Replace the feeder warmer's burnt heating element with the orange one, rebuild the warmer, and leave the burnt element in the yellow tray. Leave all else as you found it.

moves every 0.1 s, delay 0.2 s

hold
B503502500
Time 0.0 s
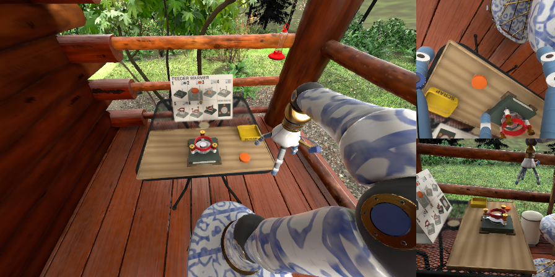C546 R566611332500600499402500482142t500418647i571541647m429541647e548534254

B509506500
B514508500
B511507500
hold
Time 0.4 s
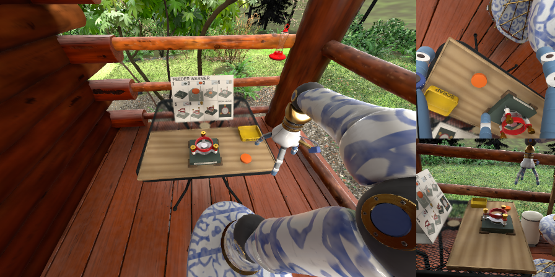C546 R566611332500600499402500482142t500418647i571541647m429541647e549534253

hold
hold
hold
hold
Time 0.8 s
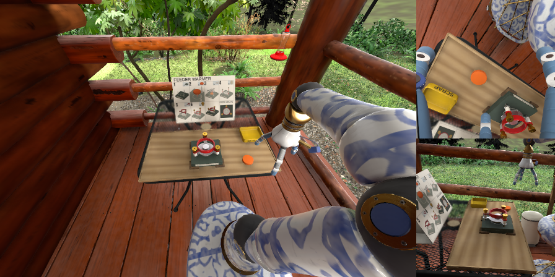C546 R566611332500600499402500482142t500418647i571541647m429541647e548534254

hold
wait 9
R491500505500518500500t500505500i495497500m505497500
R482500510500537500500t500511500i491495500m509495500
R477500513500549500500t500512500i490494500m510494500
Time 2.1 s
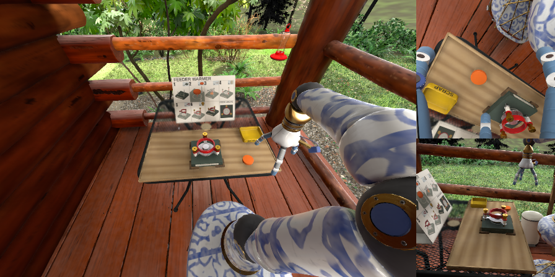C546 R566611332500600499401500485142t500418647i571541647m429541647e548534254

R475500514500554500500t500510500i491495500m509495500
R473500515500556500500t500507500i491495500m509495500
R473501515500556501500t500505500i491495500m509495500
R473501514501557501500t500505500i491495500m509495500
